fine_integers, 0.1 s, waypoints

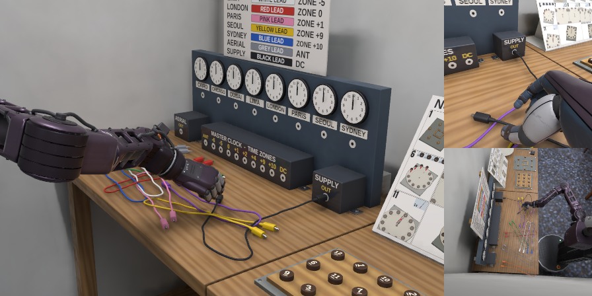R 536 -254 51, 42 46 -78, 75 -66 2, 16, tips 12 19 105, 13 60 105, 6 36 62, -8 34 55, -18 33 50. Base. Camera 92 -1223 492, 42 86 -31, 90 -44 0
53561,-25356,5146,-24986,-11410,-8853,1642,1248,1919,10458,1284,5995,10505,567,3646,6225,-822,3371,5525,-1803,3304,5016,0,0,0

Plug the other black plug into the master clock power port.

52831,-24338,4869,-24532,-11667,-8673,1532,1263,1923,10460,1282,6016,10527,566,3616,6174,-825,3366,5516,-1742,3310,4949,8,5,-2
